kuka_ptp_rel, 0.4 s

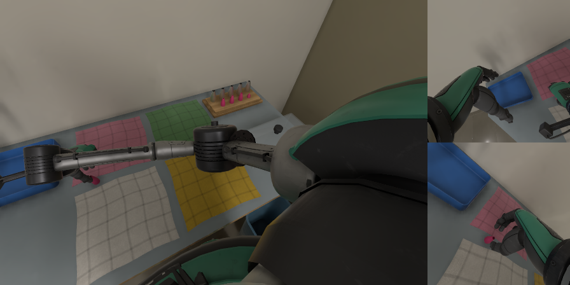R joints 56 -1 -72 76 13 -87 77, 512 104 52, 0 -1 -100, 99 -16 0, 33, tips 15 23 125, 24 71 126, 7 71 126, -10 40 66, -21 39 60. L joints 55 26 -12 104 30 -111 18, 545 241 324, 0 0 -100, -100 0 0, 96, tips 15 12 123, 21 -106 124, 4 -106 125, -13 -107 122, -28 -104 102. Torso joints 307. Base. Head -36 49. Camera 91 -45 536, 49 -38 -78, -58 -81 4

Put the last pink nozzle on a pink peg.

R: PTP_REL {A1 -1.83, A2 -0.82, A3 -1.25, A4 -2.93, A5 -1.47, A6 2.55, A7 0.77}
R: GRIP(32.8)
